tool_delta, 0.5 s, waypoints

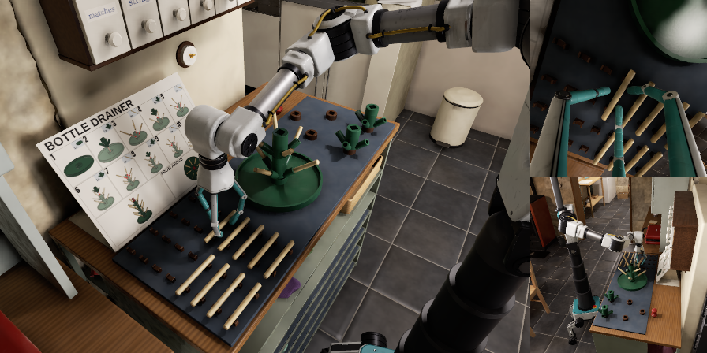R -109 692 601, 0 100 0, 83 0 -56, 38, tips 0 -25 199, 22 13 199, -22 13 200. Camera 723, 0 66 75, 100 0 0

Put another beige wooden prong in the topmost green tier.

R500500500500500500482t500512501i493496500m507496500
